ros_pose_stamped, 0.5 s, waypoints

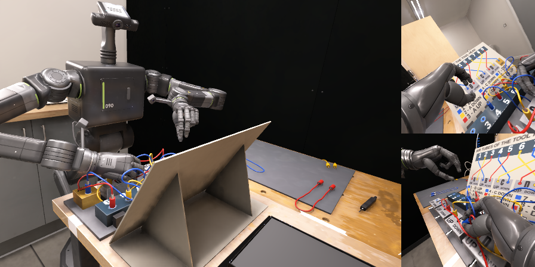R 420 -152 927, -22 74 -63, 86 46 23, 6, tips 15 35 124, 24 54 125, 7 57 126, -10 41 58, -22 41 53. L 491 -22 1035, 51 -39 -77, -67 38 -64, 26, tips 15 -26 125, 23 -68 126, 7 -67 126, -10 -41 66, -22 -39 59. Base. Camera 1003 -562 1292, -60 74 -32, 76 65 8
right_pose: {position: {x: 0.4204, y: -0.1516, z: 0.9270}, orientation: {x: -0.424, y: -0.798, z: -0.304, w: 0.302}}
right_gripper: {position: 0.0057}
right_thumb: {thumb_x: 0.0155, thumb_y: 0.0348, thumb_z: 0.1245}
right_index: {index_x: 0.0238, index_y: 0.0535, index_z: 0.1251}
right_middle: {middle_x: 0.0067, middle_y: 0.0575, middle_z: 0.1255}
right_ring: {ring_x: -0.0099, ring_y: 0.0407, ring_z: 0.0584}
right_little: {little_x: -0.0216, little_y: 0.0405, little_z: 0.0531}
left_pose: {position: {x: 0.4911, y: -0.0221, z: 1.0352}, orientation: {x: -0.459, y: 0.821, z: -0.314, w: 0.135}}
left_gripper: {position: 0.0260}
left_thumb: {thumb_x: 0.0149, thumb_y: -0.0265, thumb_z: 0.1247}
left_index: {index_x: 0.0235, index_y: -0.0675, index_z: 0.1255}
left_middle: {middle_x: 0.0066, middle_y: -0.0674, middle_z: 0.1255}
left_ring: {ring_x: -0.0099, ring_y: -0.0407, ring_z: 0.0663}
left_little: {little_x: -0.0216, little_y: -0.0390, little_z: 0.0593}
base: {forward: 0.0000, left: 0.0000, turn_left: 0.000}

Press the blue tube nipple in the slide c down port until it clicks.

right_pose: {position: {x: 0.4201, y: -0.1463, z: 0.9272}, orientation: {x: -0.454, y: -0.822, z: -0.219, w: 0.264}}
right_gripper: {position: 0.0000}
right_thumb: {thumb_x: 0.0165, thumb_y: 0.0538, thumb_z: 0.1175}
right_index: {index_x: 0.0217, index_y: 0.0456, index_z: 0.1220}
right_middle: {middle_x: 0.0057, middle_y: 0.0475, middle_z: 0.1215}
right_ring: {ring_x: -0.0099, ring_y: 0.0430, ring_z: 0.0559}
right_little: {little_x: -0.0216, little_y: 0.0416, little_z: 0.0517}
left_pose: {position: {x: 0.4911, y: -0.0223, z: 1.0351}, orientation: {x: -0.459, y: 0.821, z: -0.314, w: 0.135}}
left_gripper: {position: 0.0261}
left_thumb: {thumb_x: 0.0150, thumb_y: -0.0265, thumb_z: 0.1247}
left_index: {index_x: 0.0235, index_y: -0.0678, index_z: 0.1256}
left_middle: {middle_x: 0.0065, middle_y: -0.0668, middle_z: 0.1255}
left_ring: {ring_x: -0.0099, ring_y: -0.0407, ring_z: 0.0665}
left_little: {little_x: -0.0214, little_y: -0.0390, little_z: 0.0593}
base: {forward: 0.0000, left: 0.0001, turn_left: 0.000}
